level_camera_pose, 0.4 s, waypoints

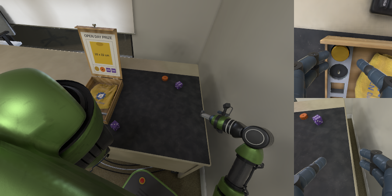R 335 558 338, 13 65 75, 99 0 -17, 62, tips 0 -40 145, 12 39 147, -12 39 147. L -445 646 431, 0 100 0, 17 0 99, 50, tips 0 34 146, 12 -33 147, -12 -33 147. Base. Head 35 52. Camera 717, 0 78 62, 100 0 0
R584639334513565575599500483062t500500500i500500500m500500500 L389662358500600500517500599050t500500500i500500500m500500500 B500500500 E500500

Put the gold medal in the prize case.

L394656358500600500517500598066t500508500i500492500m500492500 E499500
